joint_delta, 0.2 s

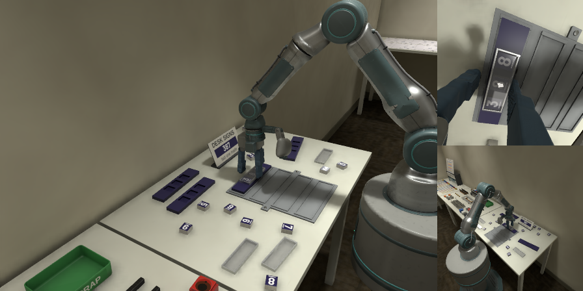R joints -10 35 109 1 43 -85, 515 85 34, -12 -1 -99, -99 -7 12, 56. Torso joints 75. Base. Camera -31 1035 678, 54 -72 -44, -80 -60 -1

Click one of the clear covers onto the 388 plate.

R495486485500529505500 B500500500
